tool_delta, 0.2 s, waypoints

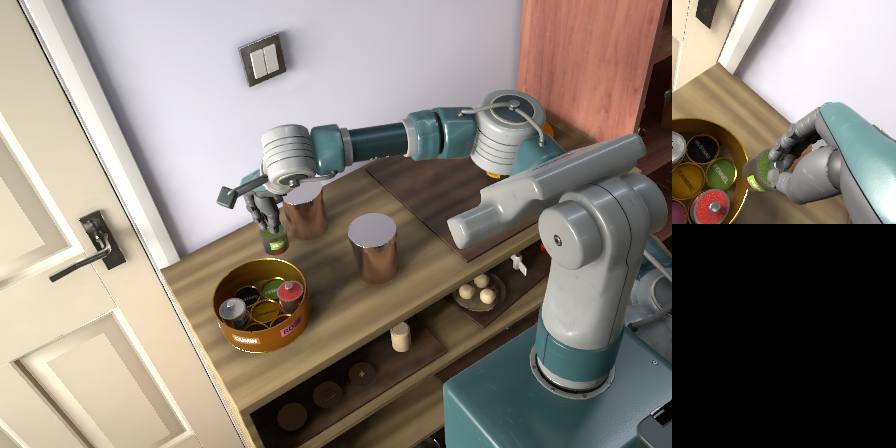R -219 736 784, 0 100 0, -61 0 79, 6, tips 16 34 125, 24 55 126, 6 55 126, -10 42 58, -21 41 53. Base. Camera 900, -10 69 72, 99 14 0

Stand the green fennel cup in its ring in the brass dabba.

R521504525499501498494t498508498i499496499m500495497r500500500l500500500 B500500500
